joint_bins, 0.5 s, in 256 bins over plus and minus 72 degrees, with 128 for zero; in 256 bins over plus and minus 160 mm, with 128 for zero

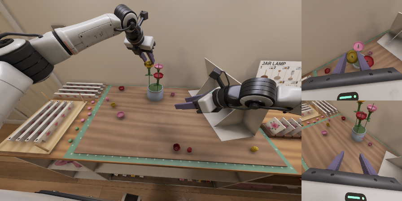R joints 99 55 -102 122 -111 42 32, 510 -90 176, 50 50 -71, 70 -71 0, 63. L joints 99 24 -84 67 -105 66 29, 720 108 285, 61 -19 -77, -29 -96 0, 39. Torso joints 307. Base. Camera 151 12 520, 71 11 -69, 15 -99 0

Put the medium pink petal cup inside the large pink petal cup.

128 122 130 128 125 131 135 120 130 132 129 134 129 131 130 101 128 128 128 128
